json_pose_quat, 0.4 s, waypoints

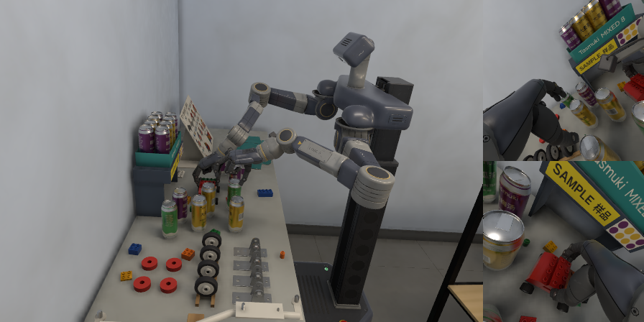R 582 68 897, -1 0 -100, 100 -1 -1, 57, tips 15 12 124, 24 84 125, 7 84 125, -10 43 56, -22 42 51. L 492 271 1035, 37 0 -93, -93 0 -37, 73, tips 15 -3 125, 24 -91 125, 6 -91 125, -10 -40 66, -21 -39 60. Base. Camera 485 1296 1568, -3 -91 -42, -100 0 6
{"right": {"position": [0.582, 0.068, 0.897], "rotation": [0.007, -0.712, -0.702, 0.004], "gripper": 0.057, "thumb": [0.015, 0.012, 0.124], "index": [0.024, 0.084, 0.125], "middle": [0.007, 0.084, 0.125], "ring": [-0.010, 0.043, 0.056], "little": [-0.022, 0.042, 0.051]}, "left": {"position": [0.492, 0.271, 1.035], "rotation": [0.131, -0.695, 0.694, -0.134], "gripper": 0.073, "thumb": [0.015, -0.003, 0.125], "index": [0.024, -0.091, 0.125], "middle": [0.006, -0.091, 0.125], "ring": [-0.010, -0.040, 0.066], "little": [-0.021, -0.039, 0.060]}, "base": [0.000, 0.000, 0.000]}

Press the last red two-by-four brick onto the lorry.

{"right": {"position": [0.582, 0.069, 0.897], "gripper": 0.042, "thumb": [0.018, 0.051, 0.114], "index": [0.023, 0.062, 0.123], "middle": [0.006, 0.065, 0.120], "ring": [-0.011, 0.042, 0.056], "little": [-0.021, 0.042, 0.051]}, "left": {"index": [0.024, -0.091, 0.126], "middle": [0.007, -0.091, 0.125], "ring": [-0.010, -0.041, 0.066]}}
